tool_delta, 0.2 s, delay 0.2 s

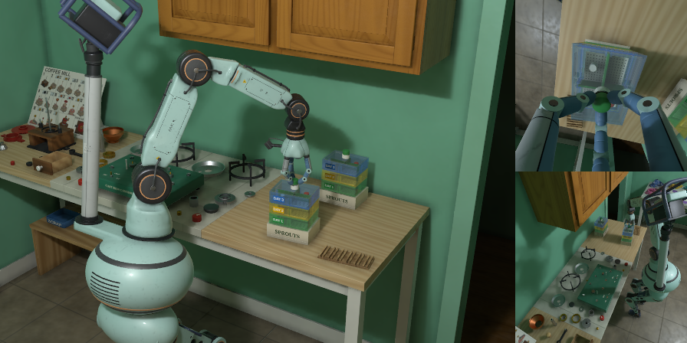R 124 911 1979, 0 100 -2, 71 1 70, 19, tips 0 -17 145, 15 9 145, -16 9 146. Base. Camera 1116, 0 41 91, 100 0 0

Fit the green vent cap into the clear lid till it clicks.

R500501511500500500513t500533476i461478463m540475460 B500500500
